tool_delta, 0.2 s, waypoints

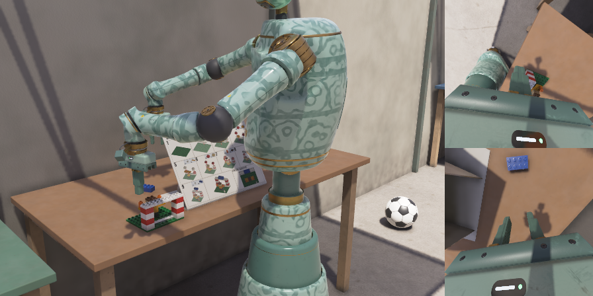R -279 509 1871, 1 100 0, -97 1 22, 34. L -256 503 1292, 1 100 0, -83 1 56, 0. Base. Camera 692, 0 28 96, 100 1 0

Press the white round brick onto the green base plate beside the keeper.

R455479514500500494500 L466527507500500508500 B500500500
